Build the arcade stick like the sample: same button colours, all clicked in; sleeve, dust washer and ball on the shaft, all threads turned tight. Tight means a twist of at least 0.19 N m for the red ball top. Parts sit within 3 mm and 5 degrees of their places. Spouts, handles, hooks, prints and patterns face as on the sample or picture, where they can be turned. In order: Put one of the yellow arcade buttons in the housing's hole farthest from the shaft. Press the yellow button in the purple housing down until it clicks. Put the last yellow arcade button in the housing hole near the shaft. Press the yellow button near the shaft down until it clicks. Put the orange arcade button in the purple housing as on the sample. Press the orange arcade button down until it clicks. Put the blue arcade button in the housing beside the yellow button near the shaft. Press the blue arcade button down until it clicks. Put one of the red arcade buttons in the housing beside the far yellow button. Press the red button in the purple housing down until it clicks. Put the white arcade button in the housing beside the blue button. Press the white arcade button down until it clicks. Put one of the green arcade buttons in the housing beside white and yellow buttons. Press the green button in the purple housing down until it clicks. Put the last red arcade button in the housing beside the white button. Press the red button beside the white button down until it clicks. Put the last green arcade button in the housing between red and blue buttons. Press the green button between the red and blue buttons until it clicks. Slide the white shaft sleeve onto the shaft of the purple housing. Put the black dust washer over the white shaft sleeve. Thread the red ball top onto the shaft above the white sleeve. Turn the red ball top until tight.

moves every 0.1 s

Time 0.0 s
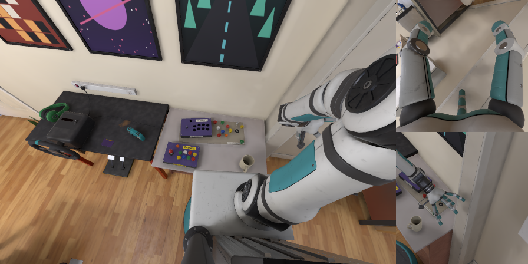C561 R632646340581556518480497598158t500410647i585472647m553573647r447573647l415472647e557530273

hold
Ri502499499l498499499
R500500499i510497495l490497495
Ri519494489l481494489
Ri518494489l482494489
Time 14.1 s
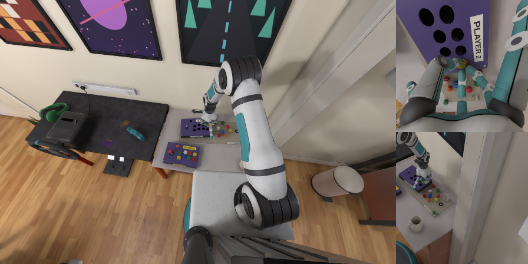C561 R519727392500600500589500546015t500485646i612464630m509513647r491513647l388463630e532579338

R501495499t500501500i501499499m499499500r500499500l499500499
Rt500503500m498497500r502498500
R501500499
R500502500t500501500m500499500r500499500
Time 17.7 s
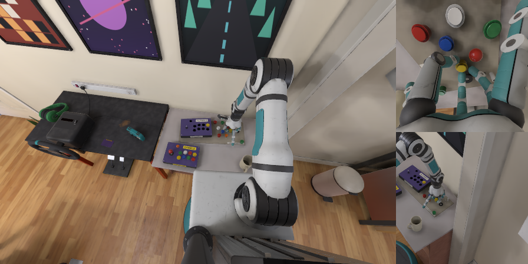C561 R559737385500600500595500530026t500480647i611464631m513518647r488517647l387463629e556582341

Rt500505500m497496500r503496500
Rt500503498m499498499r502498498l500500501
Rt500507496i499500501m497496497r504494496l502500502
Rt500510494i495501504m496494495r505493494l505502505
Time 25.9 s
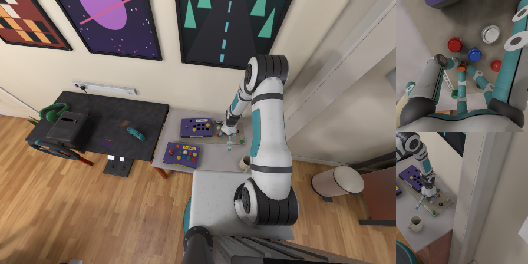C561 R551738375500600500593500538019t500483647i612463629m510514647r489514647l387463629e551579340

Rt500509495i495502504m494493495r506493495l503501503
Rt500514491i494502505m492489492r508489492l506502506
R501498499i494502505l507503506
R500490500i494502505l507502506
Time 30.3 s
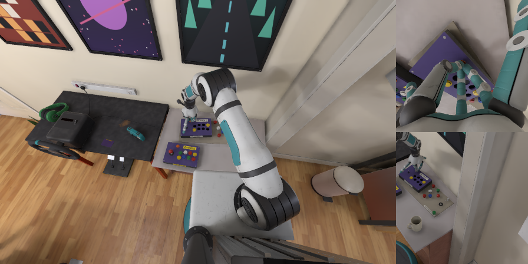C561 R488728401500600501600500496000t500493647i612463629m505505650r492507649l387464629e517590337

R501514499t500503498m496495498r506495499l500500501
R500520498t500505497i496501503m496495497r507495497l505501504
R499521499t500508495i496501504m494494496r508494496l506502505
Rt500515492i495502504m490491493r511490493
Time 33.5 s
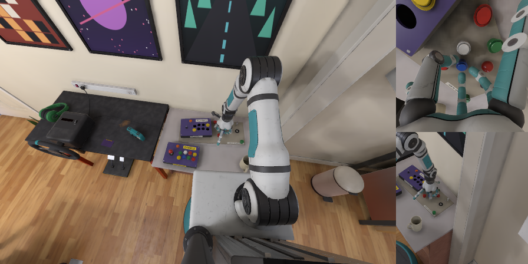C561 R545737383500600500600500496030t500477646i613463629m514519647r486519647l387464629e547581341

R501504499m497496500
Rt500504500m497496500r503496500
R500500499t500501500m499498499r501499499
Rt500506497i499501501m496495497r504495497l503501503
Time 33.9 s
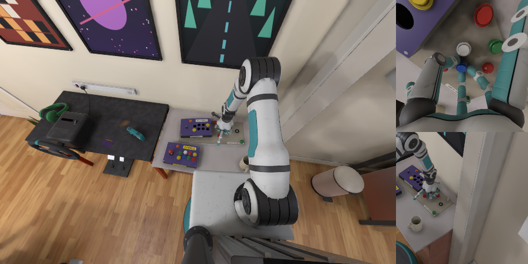C561 R545738383500600500600500496023t500480647i613463629m511515647r488516647l387464629e547582341

Rt500512493i496502504m494491494r507491494l506502505
R501498499t500514492i493502506m492490493r508489493
R500490499500501500500l506502505
R497480499500503500500i494502505l506502505
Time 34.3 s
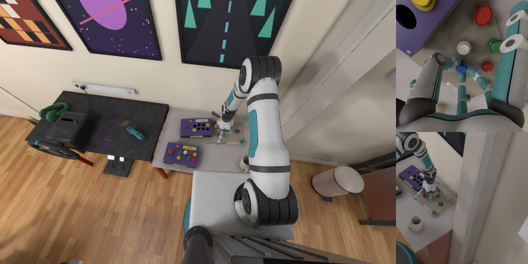C561 R545735383500600500600500494020t500482645i606465635m510514646r489515646l394466635e547580341

R485473501500508500500i494502505l506502505
R472472501500513500500i494502505l506502504
R458479501500516500500l506502504
R450489501500518500500l506502504
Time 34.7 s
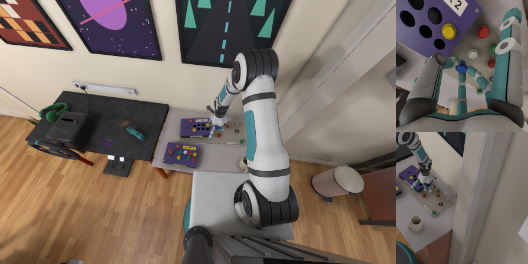C561 R531725383500600500597500475020t500482645i600467640m510514646r489515646l401468640e540573336

R447496501500518500500r507489493l506502504
R447498502500517500500
R451500501500516501500
R458501501500514501500
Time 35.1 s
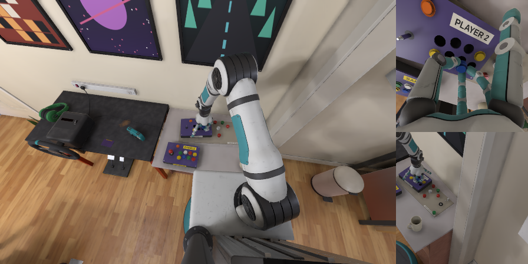C561 R509725384500600500588500452020t500482645i600468640m510514646r489515646l406470643e527575334

R472502500500510501500
R486503500
R496502500500502500500
hold
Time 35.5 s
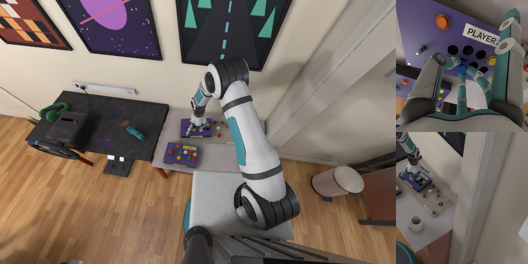C561 R503727384501600500584499445020t500482645i600468640m510514646r489515646l406470644e523577334

R501499499500500501500
R501499499
hold
hold
hold
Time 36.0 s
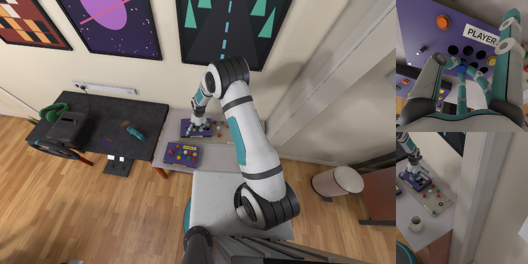C561 R503727384500600500584500446020t500482645i600468640m510514646r489515646l406470644e523577334

R501502499
R502504498t500510495m495493496r505491495
R502505499t500503499m498498499r502497499
R501505499t500499500m500501500r500501500
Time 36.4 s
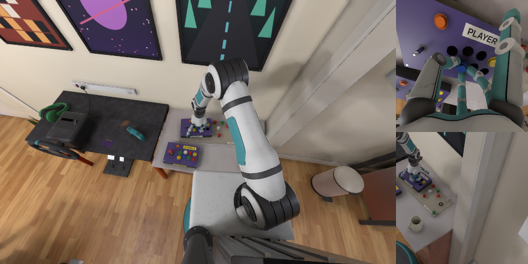C561 R503729384500600500584500446021t500481646i600468640m511515646r489515646l406470644e523578335

Rr500501500
R501501499t500500499m501501499r500501499
Rt500499499r499501499
Rt500498500m501502500r499501500
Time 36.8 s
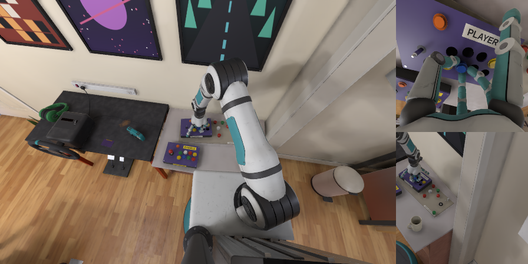C561 R503729384500600500584500446025t500479645i600468640m512516645r488517646l406470644e523579335

Rt500498500r499501500
Ri502499499m501502500r499501500l498499499
Rt500500501i513496489m501500501r500500501l481494486
R500496499t500504501m498497501r502497501
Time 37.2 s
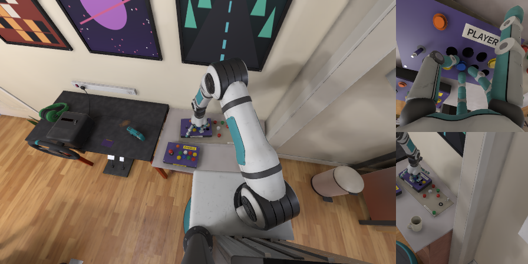C561 R503729384500600500584500446028t500478646i605466636m513517646r487518646l397467638e523579335

R500494499t500507501m496494501r505494501
R500493499t500510500m494492500r505493500
R500493500t500505500m497495500l498499498
Rt500503499
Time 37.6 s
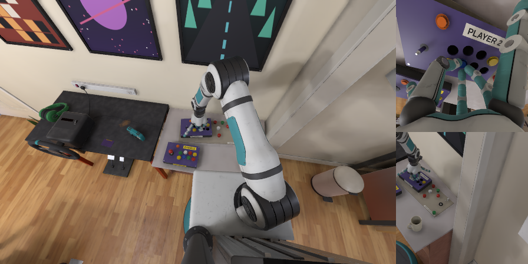C561 R503727384500600500584500446011t500487647i610464632m508511647r492511647l388464630e523578334

Rt500504498i502499498m497496498r503495498
Rt500501500i503499497m499499500r501498500
R501501499t500502499i502499498m498498498r502498498
R501505499t500507496i500500499m495494496r505494496l502501502
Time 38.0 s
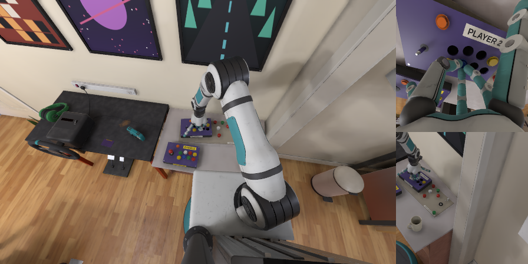C561 R503728384500600500584500446006t500489645i610464632m507508646r493509646l388464630e523578334

R501510500t500499501i502499498m499500500r501500500l500500499
R501513500t500503499i501500499m497497498r503497498l501500501
R500518500t500504498i500500499m497497498r504496498l503501503
R500518500i498501501m496496497r505495497l506502505
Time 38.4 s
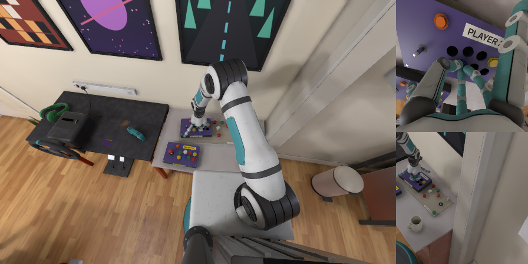C560 R502729386500600500584500446005t500490645i608465634m507508645r493508645l389464631e522580337

Rt500505497i498501502m496495497l505502505
Rt500506497i499500501m495494497r506494497l504501503
Rt500507496r506493496l505501504
R501516500t500508496i499500501m494493496
R501506500t500509495r507492495l505502503
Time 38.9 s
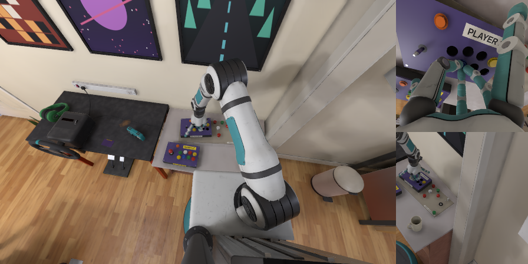C560 R502729386500600500584500446005t500490645i605466636m507508645r493508645l396466637e522580337

R501496500i498501501l502501502
R501492499t500503497i501500499m497497497r504497497l498500498
R504490499501501500500t500493500i506498495m503505500r498505500l492497493
R513492496501503500500t500482504i510497492m507512501r493511501l491497493
